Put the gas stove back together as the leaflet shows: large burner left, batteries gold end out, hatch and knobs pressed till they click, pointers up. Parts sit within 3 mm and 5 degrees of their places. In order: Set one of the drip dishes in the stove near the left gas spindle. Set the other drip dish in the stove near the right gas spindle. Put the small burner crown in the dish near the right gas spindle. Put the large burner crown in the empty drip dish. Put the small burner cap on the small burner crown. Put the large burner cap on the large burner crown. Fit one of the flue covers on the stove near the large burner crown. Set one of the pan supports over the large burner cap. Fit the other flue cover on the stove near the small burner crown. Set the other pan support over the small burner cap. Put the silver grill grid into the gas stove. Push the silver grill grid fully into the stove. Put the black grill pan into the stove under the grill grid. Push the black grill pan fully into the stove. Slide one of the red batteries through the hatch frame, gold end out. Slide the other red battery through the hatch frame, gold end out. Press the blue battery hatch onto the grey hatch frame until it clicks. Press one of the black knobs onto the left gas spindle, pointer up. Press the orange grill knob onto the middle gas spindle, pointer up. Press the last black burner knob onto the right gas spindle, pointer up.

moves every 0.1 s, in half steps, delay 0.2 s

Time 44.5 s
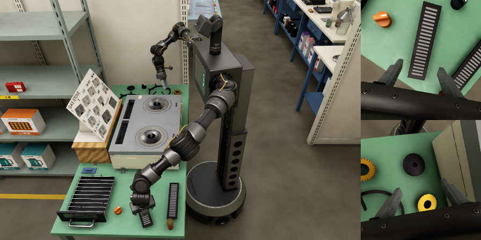C540 R463784677525587457490459410084e493691733 L445794422489596527593500537074e499696438

R550560589541488482500e472526486
R559554578539488482500
R557544566534490485500
R539526539523494491500
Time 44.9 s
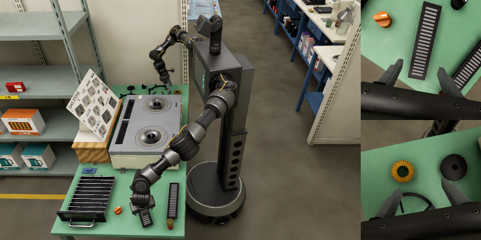C540 R472796696538591485493487401084e488695730 L445794421489596527593500537074e499696438

hold
hold
R500500500
hold
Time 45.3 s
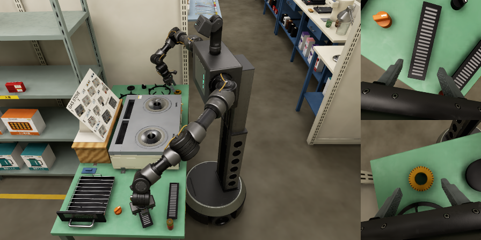C540 R479801702544590498496500400084e486699729 L445794422489596527593500537074e499696438

R506508499
R515524497
R521538498
R521542498
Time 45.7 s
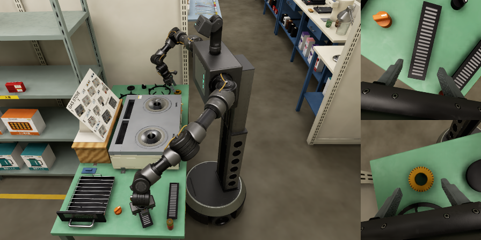C540 R479801702544590498496500400084e486699729 L445794422489596527593500537074e499696438

R519536498
R515528499
R508518500
hold
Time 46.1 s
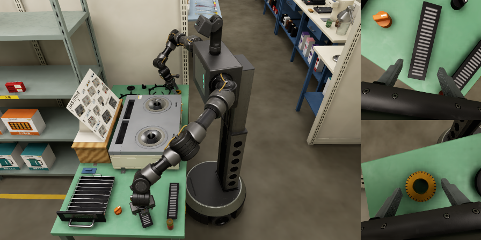C540 R484810702544590498496500400084e485703728 L445794422489596527593500537074e499696438

hold
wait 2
R500500500500500500460
R500500500500500500460
R500500500500500500460
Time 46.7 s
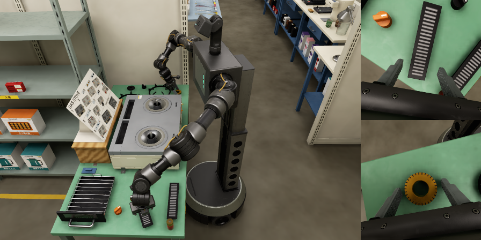C540 R484811702544590498496500400084e485704728 L445794422489596527593500537074e499696438

R502500500500500500460
R500494500498500500490
R495470495494498501490
R485444486485498501490
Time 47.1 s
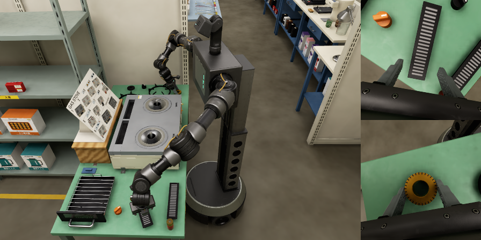C540 R484812702544590498496500400063e485704728 L445794422489596527593500537074e499696438

R471436471467496501500
R459440454451496501500
R452442440442494504500
R449436434439494505500
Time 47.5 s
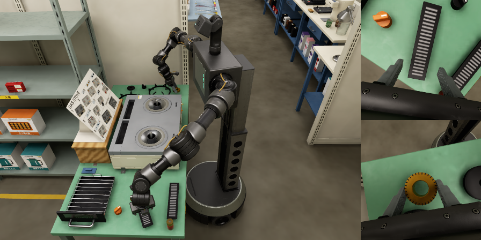C540 R482804700543590492497493400063e488698730 L445794422489596527593500537074e499696438

R453432426439494505500
R456426419439494505500
R460424411447492507500
R462424410455492509500
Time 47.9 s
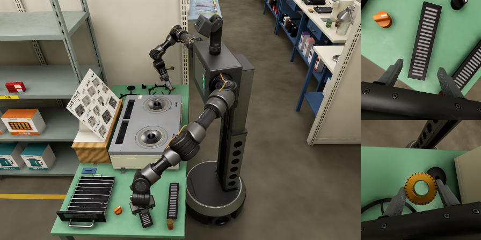C540 R471790686542579455503449414063e489696731 L445794422489596527593500537074e499696438

R467424409463492508500
R471426410472494508500
R475428409482494508500
R479432409492492508500
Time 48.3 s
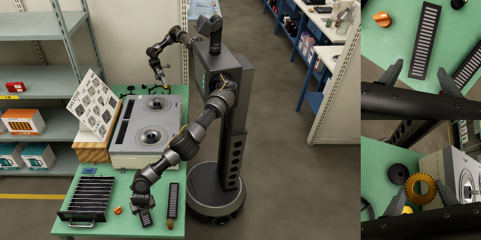C540 R464776670541564435510426433063e486696730 L445794422489596527593500537074e499696438

R481434408500492508500e467494485
R483438408508492508500
R486438407516492510500
R488440407523492509500
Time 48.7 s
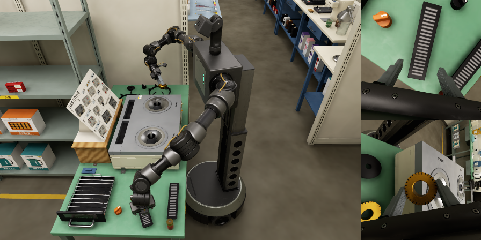C540 R459760649541561432519421441063e482695727 L445794422489596527593500537074e499696438

R489444410527490508500
R491448408531490507500e386474412
R494450407538490506500e379440390
R496452405540490507500e383408370
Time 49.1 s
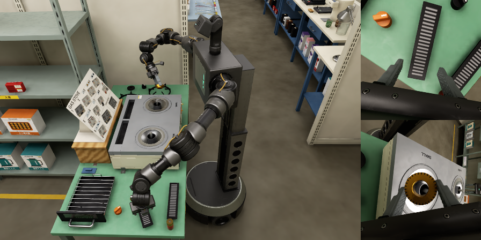C540 R456748630541572444528432432062e466695718 L445794422489596527593500537074e499696438

R497456403542488505500e392388346
R498468405544488504500e411382327
R495506429546490504500e438404327
R491544457546490506500e458438337
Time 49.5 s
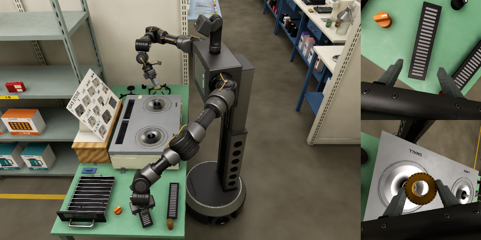C540 R455739611541586470536454419062e443679692 L445794422489596527593500537074e499696438

R487574503542490503500e477460372
R485580540538490502500e488478407
R486568554530492502500e495488439
R490550547524494503500e498492454
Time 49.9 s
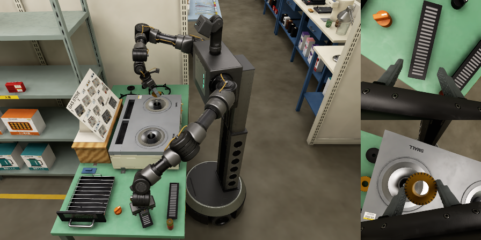C540 R454743600540592499543480412062e433664659 L445794421489595528593500537074e499696438

R496528528e500496473
R500508510
R502500500502500500500
R500500500
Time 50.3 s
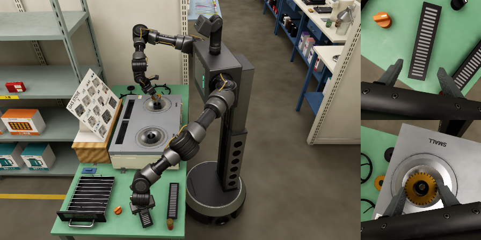C540 R451756610538590519547499412062e432662650 L445794422489596527593500537074e499696438

hold
hold
R500516500498500500500
R500534498
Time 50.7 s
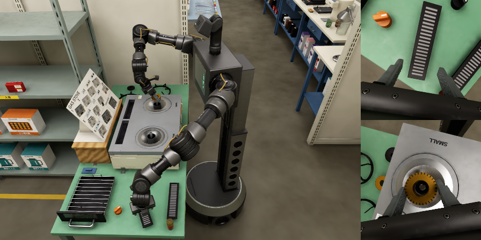C540 R451757610538590521547500412062e432662649 L445794422489596527593500537074e499696438

R500546500498500500500
R500544500
R500528500
R502512500
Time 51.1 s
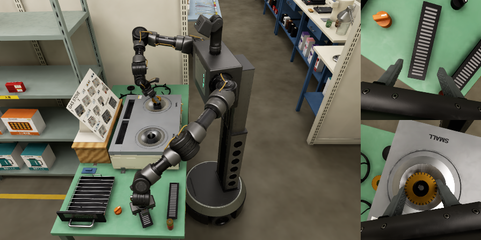C540 R451763610538590520547499412062e431667649 L445794421489596527593500537074e499696438

hold
hold
hold
hold
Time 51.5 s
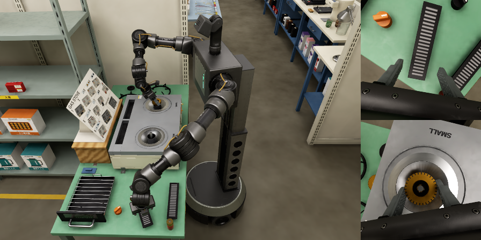C540 R451767610538590519547499412062e430670648 L445794421489596527593500537074e499696438

R500504500
R500508500
R500510500
R500508500
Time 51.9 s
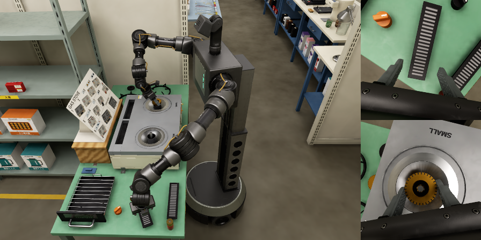C540 R451767610538590519547499412062e430670648 L445794422489596527593500537074e499696438

R500508500
R500508500
R500510500
hold
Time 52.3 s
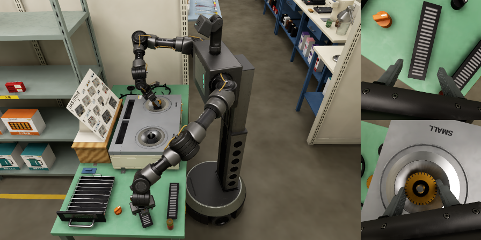C540 R451769610538590519547499412062e430671648 L445794422489596527593500537074e499696438

R500500500
hold
hold
hold
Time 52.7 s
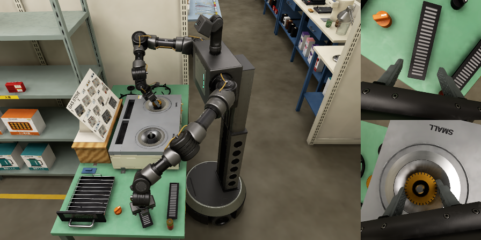C540 R451769610538590520547499412062e430672647 L445794421489595527593500537074e499696438

hold
hold
R500500500500500500511
hold
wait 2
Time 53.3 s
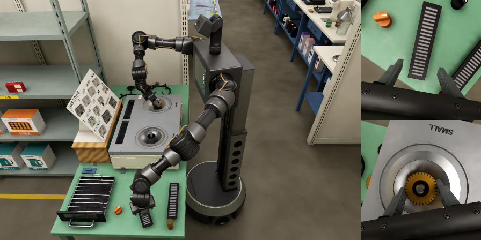C540 R451769610538590520547499412062e430672648 L445794421489596527593500537074e499696438

R500496500
R498482500
R494468499
R493462496
